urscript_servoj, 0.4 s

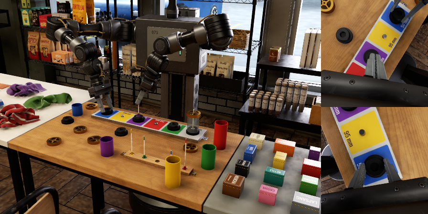R joints 101 44 -117 126 -47 -6 92, 443 -186 40, 10 37 -92, 97 -26 0, 44. L joints 109 14 -112 117 -44 -2 116, 458 -9 110, 11 -41 -90, -97 -25 0, 1. Torso joints 658. Base. Camera 1736 604 669, -86 -34 -38, -37 93 1
servoj([1.7613, 0.7632, -2.0402, 2.1918, -0.8256, -0.1006, 1.6051]) # right
rq_move(153) # right
servoj([1.8954, 0.2525, -1.9496, 2.0335, -0.7727, -0.0392, 2.0326]) # left
rq_move(252) # left
set_torso([0.658])
set_base([0.000, 0.000, 0.0000])

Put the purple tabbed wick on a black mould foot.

servoj([1.7281, 0.7555, -2.0504, 2.1731, -0.8119, -0.1213, 1.5828]) # right
rq_move(175) # right
servoj([1.8930, 0.2521, -1.9501, 2.0221, -0.7720, -0.0288, 2.0257]) # left
rq_move(255) # left
set_torso([0.656])
set_base([0.000, 0.000, -0.0001])
